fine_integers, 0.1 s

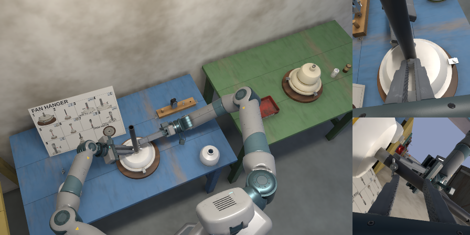R 634 -105 177, 31 95 0, -47 15 87, 47. L 650 -47 132, -22 -67 -71, -94 34 -3, 12. Base. Camera 36 244 1655, 34 -34 -88, -68 -73 2
63359,-10509,17686,-1968,18831,17297,4728,64995,-4746,13227,13882,-20108,6134,1194,0,0,0

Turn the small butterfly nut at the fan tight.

63557,-10591,14472,-1939,18815,17268,4760,64985,-4844,13201,13862,-20104,6154,0,2,-1,2
